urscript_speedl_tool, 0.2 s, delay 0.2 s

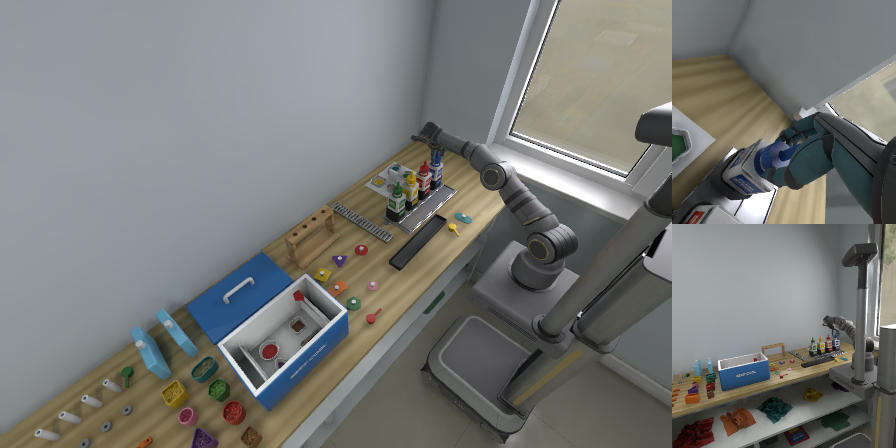R 385 903 1189, 0 100 0, 74 0 68, 30, tips 12 17 104, 21 59 105, 6 61 105. Base. Camera 1059, -5 74 67, 100 6 0

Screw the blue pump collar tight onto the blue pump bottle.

speedl(in_tool([-0.001, 0.003, 0.003, 0.01, -0.01, 0.03]), a=5)
rq_move(207)
set_thumb([0.000, 0.000, 0.000])
set_index([0.000, 0.000, 0.000])
set_middle([0.000, 0.000, 0.000])
set_base([0.000, 0.000, 0.00])
